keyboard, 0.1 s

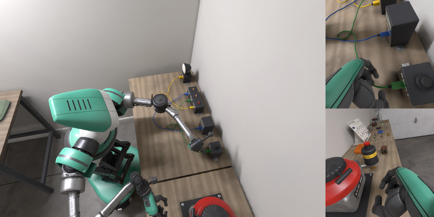R 17 1012 128, 71 70 -3, -4 0 -100, 7, tips 18 31 106, 18 63 108, 6 44 74, -10 40 66, -22 39 60. L 242 1126 478, 47 86 -21, 36 -40 -84, 18, tips 17 -24 106, 17 -70 108, 6 -44 74, -10 -40 66, -22 -39 59. Base. Camera 1185, 0 81 58, 100 0 0

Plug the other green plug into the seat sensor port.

L> a18 r12 s3
